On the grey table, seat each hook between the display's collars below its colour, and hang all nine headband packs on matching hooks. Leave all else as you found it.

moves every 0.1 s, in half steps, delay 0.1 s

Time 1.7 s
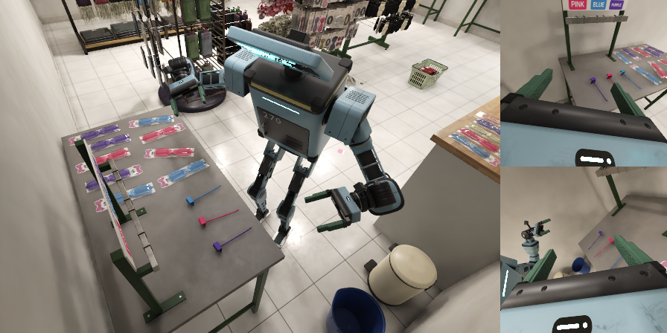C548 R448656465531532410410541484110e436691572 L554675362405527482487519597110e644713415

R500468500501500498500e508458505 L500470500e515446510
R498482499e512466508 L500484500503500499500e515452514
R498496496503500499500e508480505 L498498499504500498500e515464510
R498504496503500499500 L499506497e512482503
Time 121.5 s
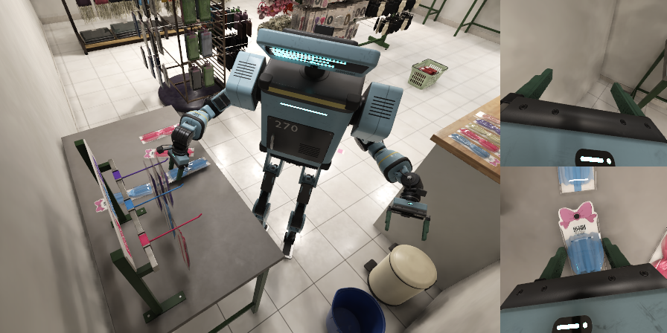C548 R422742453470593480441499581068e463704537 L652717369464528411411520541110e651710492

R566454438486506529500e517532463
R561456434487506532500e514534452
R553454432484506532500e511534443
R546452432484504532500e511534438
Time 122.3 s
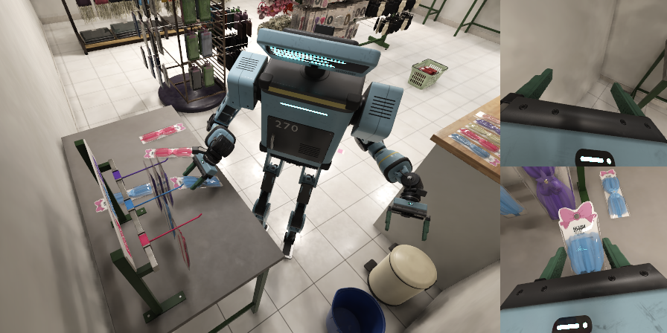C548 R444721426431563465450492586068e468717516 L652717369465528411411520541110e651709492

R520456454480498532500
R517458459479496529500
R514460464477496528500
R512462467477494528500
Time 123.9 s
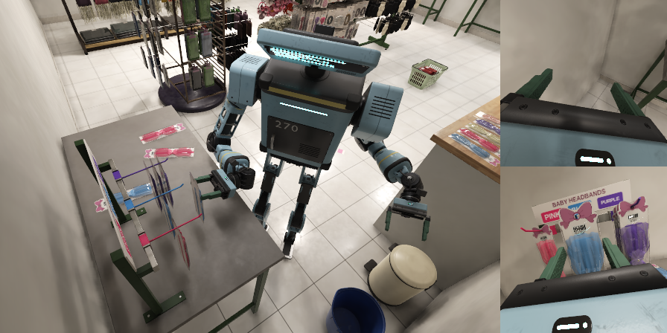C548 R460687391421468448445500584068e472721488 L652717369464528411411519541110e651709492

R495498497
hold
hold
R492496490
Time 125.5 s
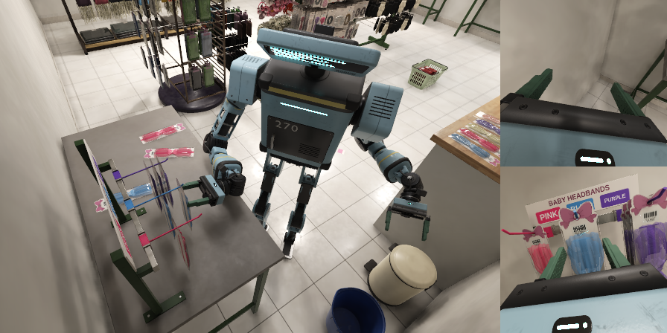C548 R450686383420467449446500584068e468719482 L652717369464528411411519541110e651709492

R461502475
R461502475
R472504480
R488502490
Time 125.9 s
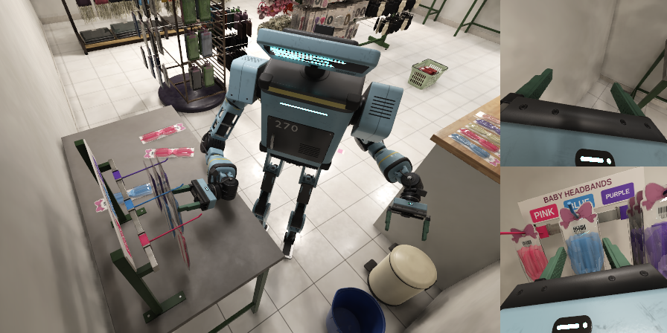C548 R443687378420467449446500584068e466718480 L652717369464528411411519541110e651709492

R497500498
hold
hold
R500500500500500500511
hold
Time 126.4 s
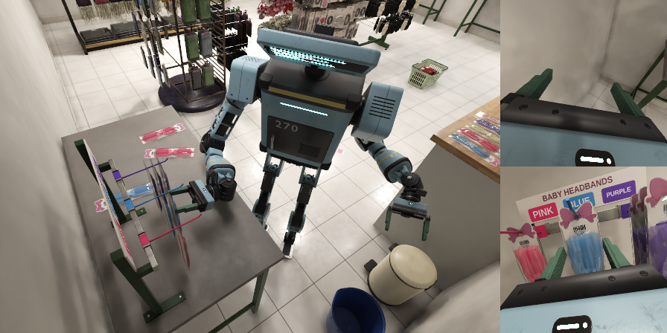C548 R442687378420467449446500584068e465717479 L652717369464528411411519541110e651709492

hold
hold
R508500505
R525500516e501504510
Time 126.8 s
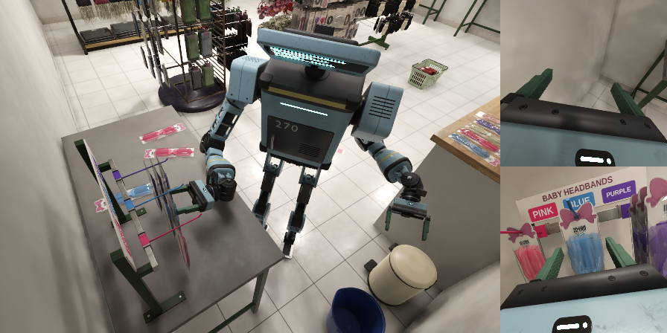C548 R442687378420467449446500584079e465717479 L652717369464528411411519541110e651709492

R536506537502500497500
R532516561506500490500
R510530580512500481500
R480542587519500474500
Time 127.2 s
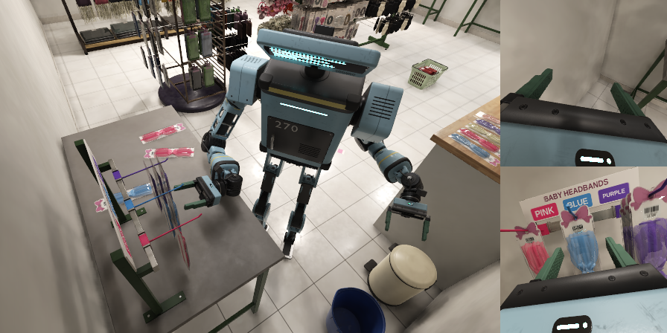C548 R448689385419471448446500584079e466719485 L652717369464528411411519541110e651710492

R459550586522500469500
R449552586522502466500
R451552587520502468500
R453550591520502468500
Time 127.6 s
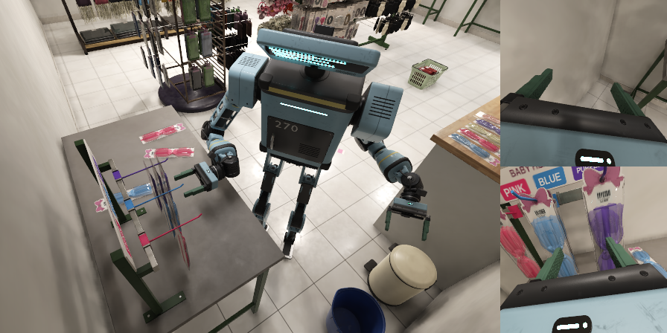C548 R441699404416497446446500584079e463717505 L652717369464528411411519541110e651710492

R452550593520502468500
R451550592522502466500
R445548579523502467500
R435546561522502469500
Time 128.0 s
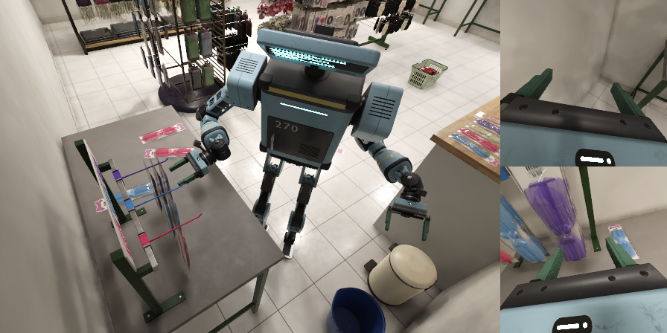C548 R431710424419526448446500584079e454704526 L652717369464528411411519542110e651710492

R420544539520502468500
R410542518520504468500
R401538503522504466500
R400536493519504467500
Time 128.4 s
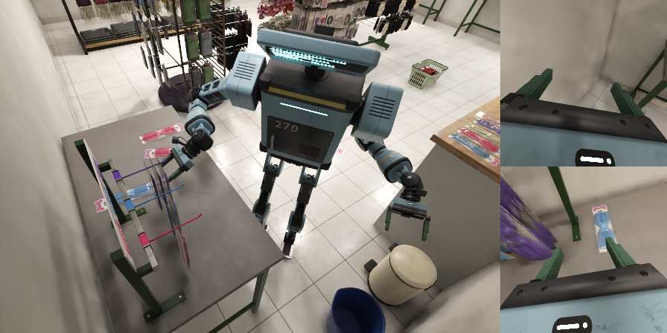C548 R414719433427551455447500585079e444688534 L652717369464528411411519541110e651710492

R400532486519504467500
R400532481520504468500
R406528480518504471500e456464439
R412526482514504474500e473494438
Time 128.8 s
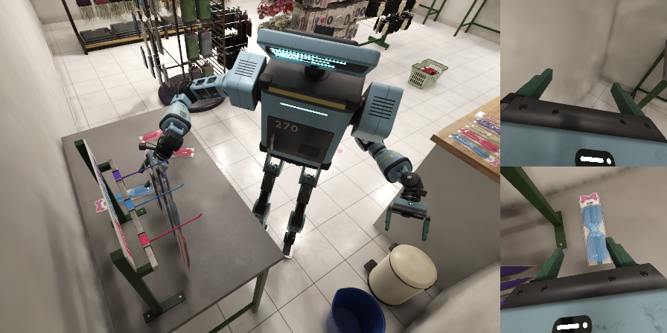C548 R392726430441573466449500586079e432676525 L652717369464528411411519541110e651710492

R420524480514502474500e488520433
R425524480513502475500e493530422
R426524479512502477500
R444530481510502485500
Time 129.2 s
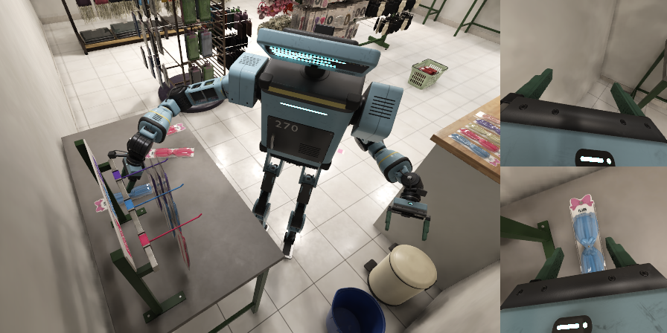C548 R374731426456586476452500587079e428678511 L652717369464528411411520541110e651709492

R465530485505500492500
R485524493
hold
hold
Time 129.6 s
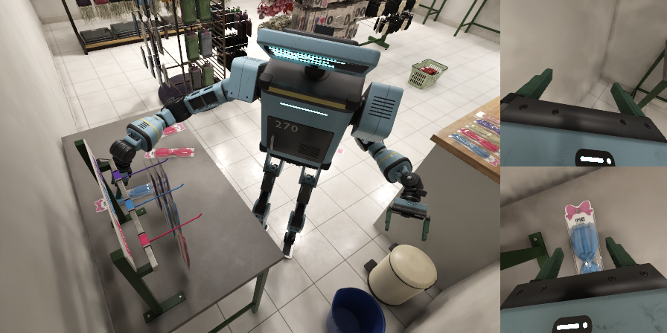C548 R365737423464591480452500588079e428682498 L652717369464528411411519541110e651709492

hold
R492514495500502500500
R485528490
R480544487
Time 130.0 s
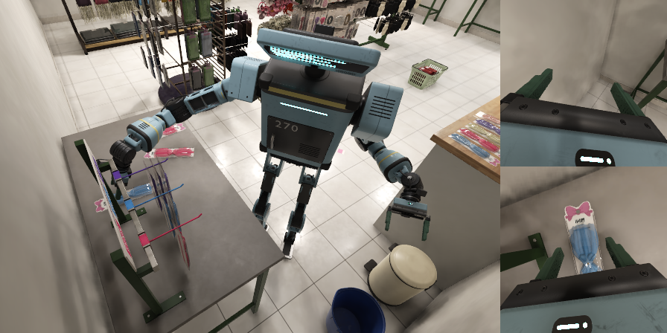C548 R364738423463591480452500588079e429683497 L652717369464528411411519541110e651709492

R477548488501502503500
R481542488
R487530491
R493516496
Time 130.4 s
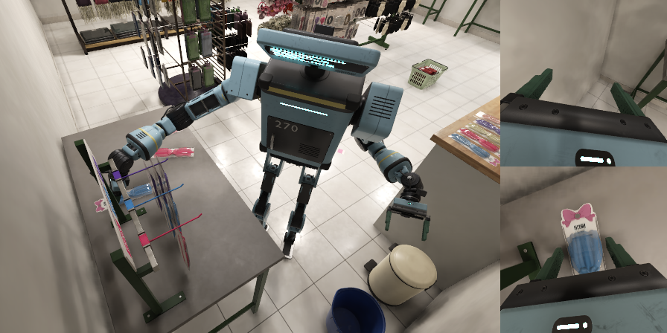C548 R360748420463591481453499588079e431687489 L652717369464528411411519541110e651710492

hold
hold
R500500500500500500497
hold
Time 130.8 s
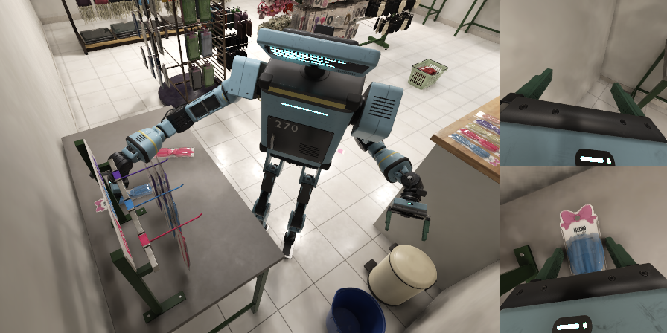C548 R359750420462591481453499588079e431687487 L652717369464528411411519541110e651709492

R500500500500500500497
hold
R500500500500500500497
hold
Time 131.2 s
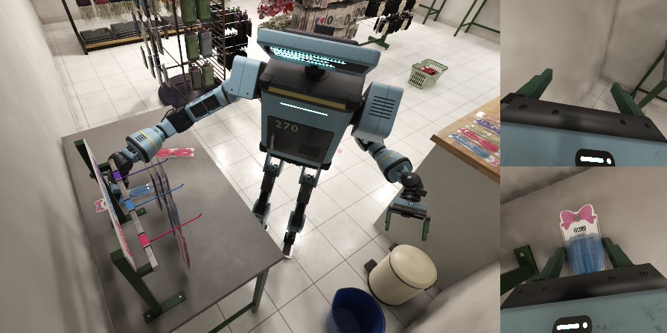C548 R359750420462591481453499588070e431687487 L652717369464528411411519541110e651709492

R500500500500500500497
hold
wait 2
R500480500
R505460503499500502500
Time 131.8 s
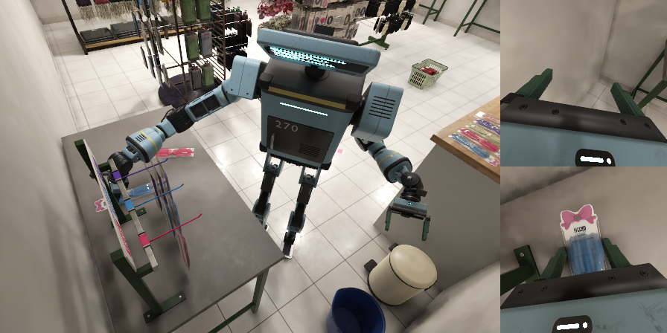C548 R359749420463591481453499588069e431687487 L652717369464528411411519541110e651709492

R527454510496502507500
R551460516494502510500
R570462521492504512500
R581464526490504515500e499480590
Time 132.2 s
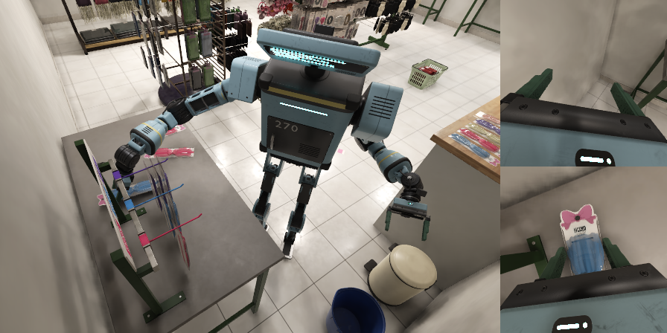C548 R367740422457588478454500589069e430685498 L652717369464528411411519541110e651710492

R592466528490504520500e504478586
R599464528490504520500e506476575
R598462525489504521500e511482561
R598466525488504523500e515496550
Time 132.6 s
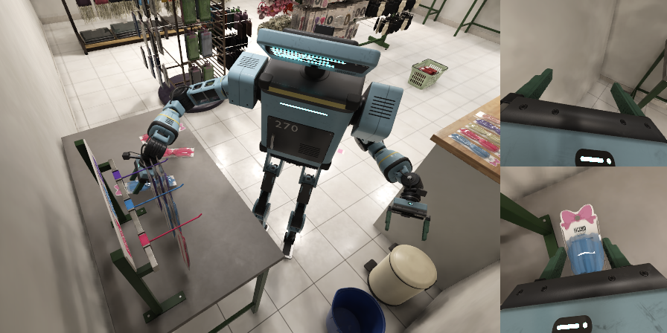C548 R387732428444579473457500590069e430680516 L652717369464528411411519541110e651710492

R596464524489506524500e520512539
R599466523490506527500e524528525
R599462520491506530500e527538513
R599464520491506530500e532550502
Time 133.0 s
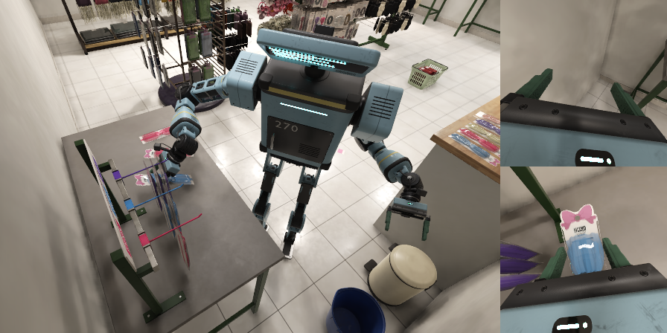C548 R408724432429564470460499592069e434681525 L652717369464528411411519541110e651710493

R597460515490506534500e537562490
R599462509489504536500e546574477
R591456494488502537500e563588472
R582458479488500537500e582596469
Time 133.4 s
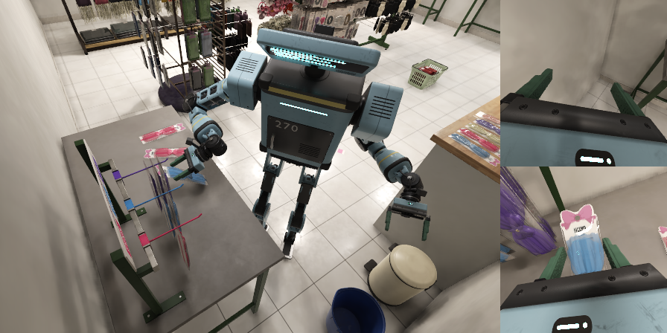C548 R430716435415542468464497593069e442694523 L652717369464528411411519541110e651710492

R568456460486496536500e584586466
R551456442485492535500e573568464
R535458427483488534500e545544453
R525460416482486531500
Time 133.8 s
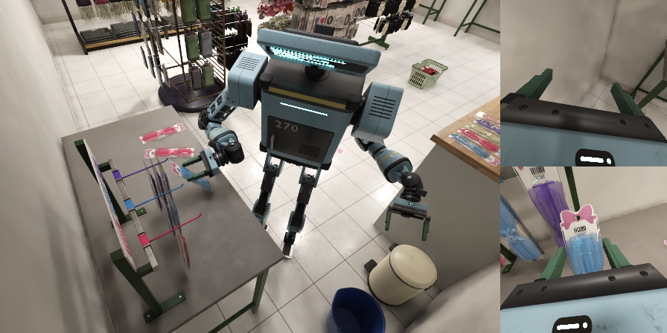C548 R443707426409516462461497592069e459712516 L652717369464528411411519541110e651710492

R521460411482484531500
R526460415481484530500
R536458421480486532500
R547458430480488532500
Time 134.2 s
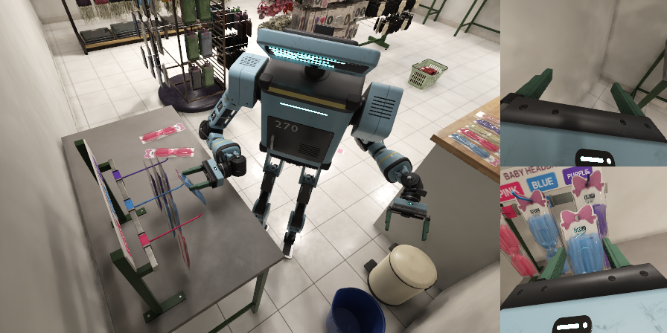C548 R448698407413488453452499588069e461716503 L652717369465528411411520541110e651710492

R553460439481490530500
R555462447482494529500
R544466454484496525500
R518478464489496517500e497496460
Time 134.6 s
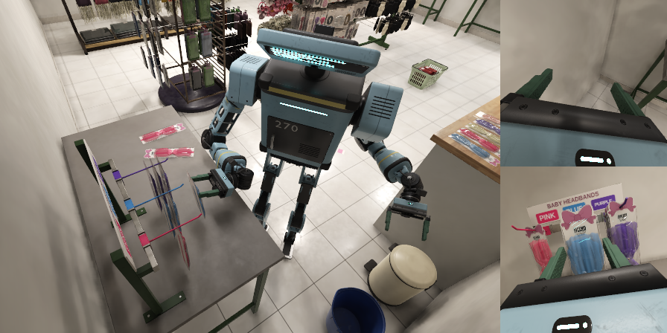C548 R460689395421463451448500585069e465719490 L652717369465528411411519541110e651710492

R496490476495498508500
R492498490
R497500498
R500500500500498500500
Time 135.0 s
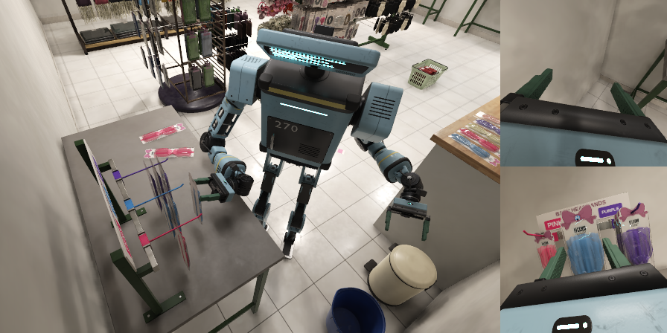C548 R460687390424456452447500585069e465718484 L652717369464528411411519541110e651710492

hold
hold
R492496490501502498500
R481490481
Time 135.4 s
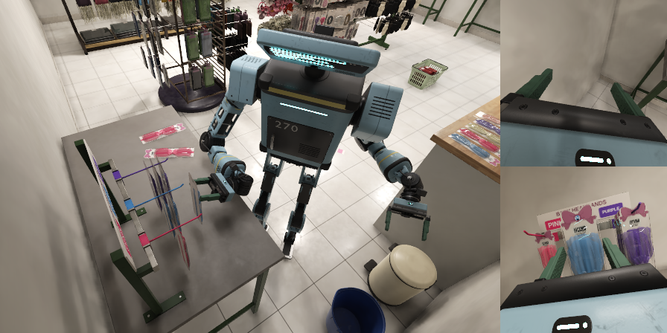C548 R460687390424456452446500584069e465718484 L652717369464528411411519541110e651710492

R478488479
R477490483
R481494488
R487500491
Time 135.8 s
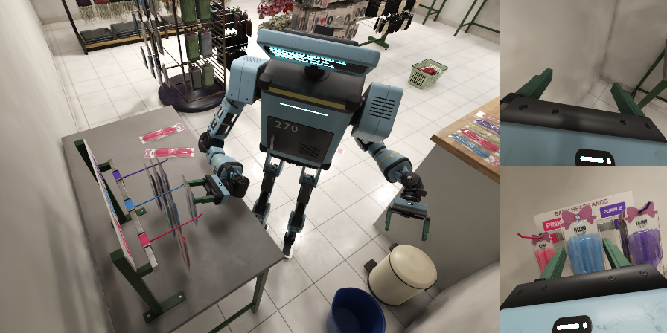C548 R455685386424457452447500585069e464717482 L652717369464528411411519541110e651710492

R488504492
R490504494
R490506494
R490508494
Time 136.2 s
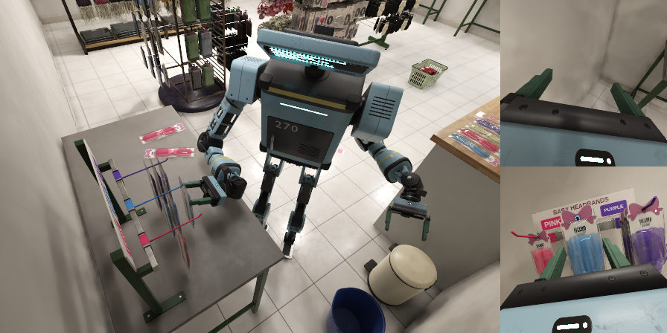C548 R453685385424457452447500585069e463716481 L652717369464528411411519541110e651710492

R488506492
R487502491
R480502487
R476504485
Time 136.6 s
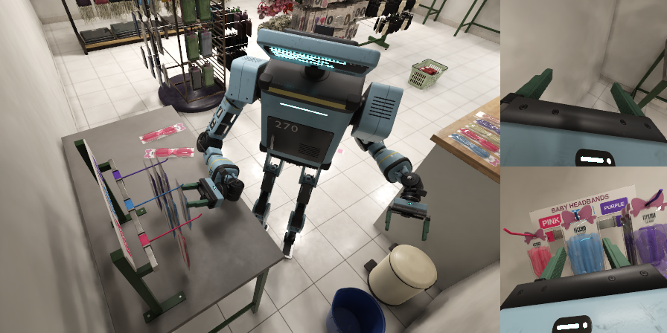C548 R450686383424457452447500585069e462716480 L652717369464528411411519541110e651710492

R483502489
hold
R500500500
hold
R500500500500502500510
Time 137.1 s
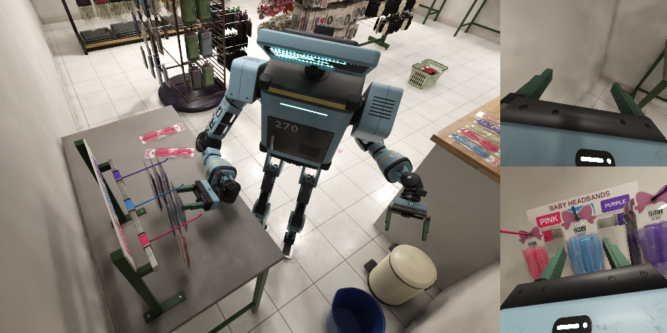C548 R447687381424457452447500585069e461715479 L652717369464528411411519541110e651710492

R500500500
hold
hold
R503500502
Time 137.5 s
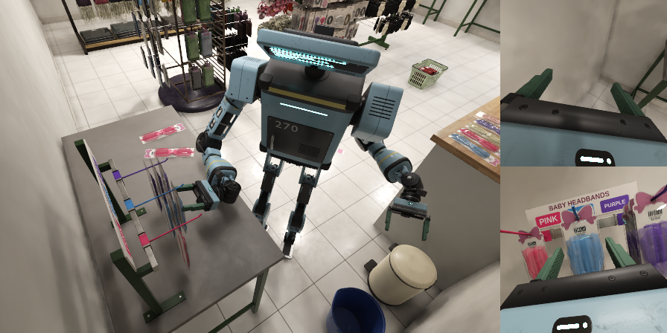C548 R447687381423457453448500585079e461715479 L652717369464528411411519541110e651710492

R517500511500498500500
R531502522
R533506545503500492500
R527514565507502485500e506510546
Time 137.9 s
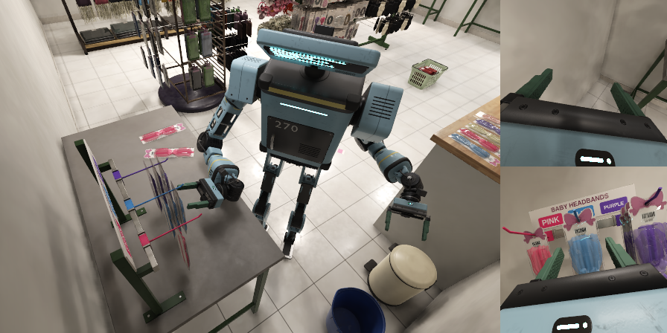C548 R451687384423457452447500585079e462716481 L652717369464528411411519541110e651710492

R498522577510504478500e494502561
R468528579512506470500
R451532580513508465500
R449534576513508465500
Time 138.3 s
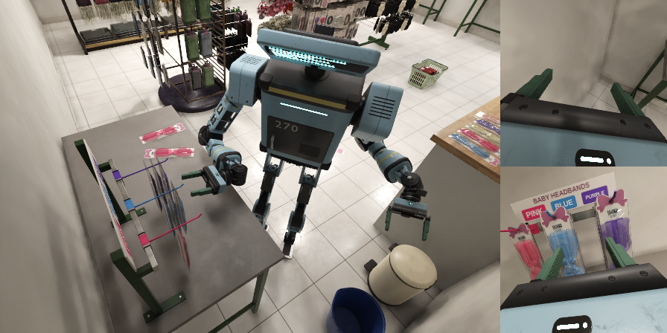C548 R449692401415477452450504586079e462717493 L652717369464528411411519541110e651710492

R447536575512508467500
R444538576512508467500
R440542578513508465500
R440546578513508465500e464450574
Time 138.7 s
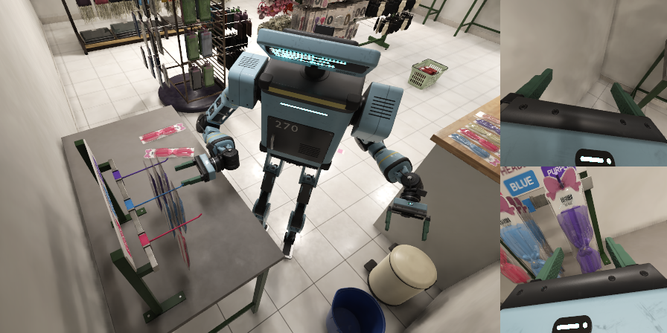C548 R437700417411503455456508589079e457713510 L652717369464528411411519541110e651710492

R440550578512510467500
R440552578512510467500
R442552579513510465500
R447548580513510465500
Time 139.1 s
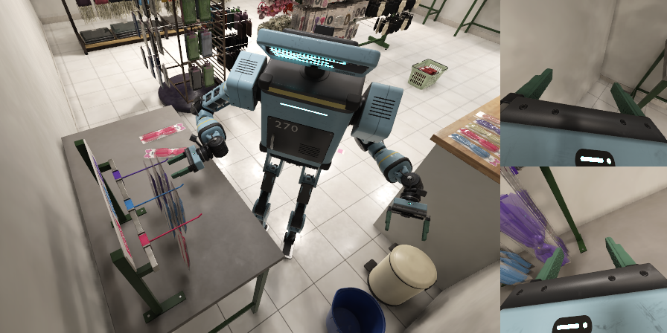C548 R425711434412529462464510593079e450700527 L652717369464528411411519541110e651710492

R449546584513510465500
R455542585513510468500e505434570
R461538587514510466500e521446568
R463534588513510465500
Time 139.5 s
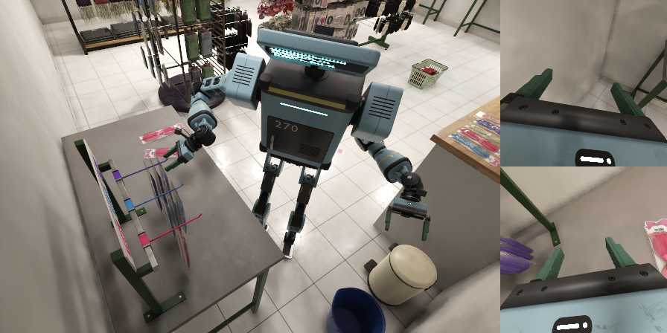C548 R414720452420553471472510596079e447684542 L652717369464528411411519541110e651710492

R466532587513510465500
R470528588512510467500
R473524587513510468500e534466543
R475520584513508468500e541490533
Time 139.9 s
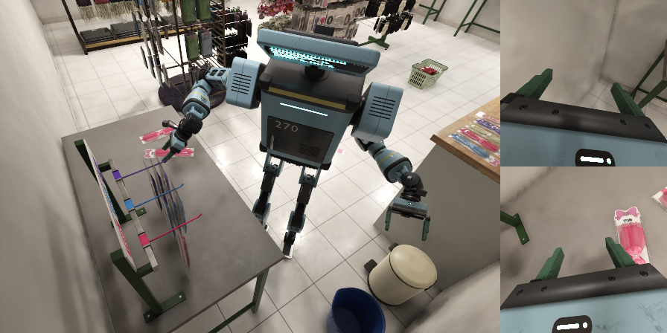C548 R407727471436574482481507598079e454674555 L652717369464528411411519541110e651710492

R476520582513508465500e543512522
R479520581513508465500e532512516
R479516577509508468500e523512508
R482522569508508472500e514508504
